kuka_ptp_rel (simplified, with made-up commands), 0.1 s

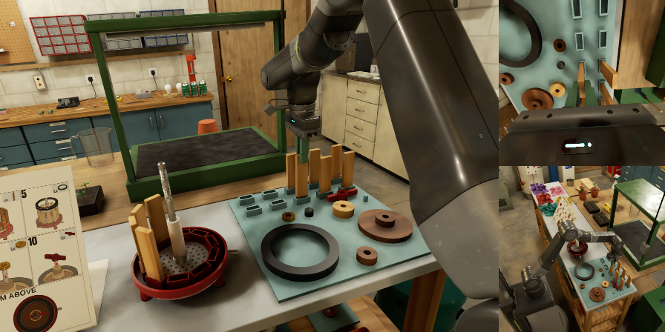R joints 0 48 61 0 71 -91, 674 -61 151, 0 0 -100, 100 2 0, 11. Torso joints 514. Base. Camera -14 273 471, 88 -24 -41, -29 -96 -7

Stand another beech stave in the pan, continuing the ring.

PTP_REL {A1 -0.68, A2 -1.51, A3 0.21, A4 0.00, A5 1.32, A6 0.93}
GRIP(0.0)
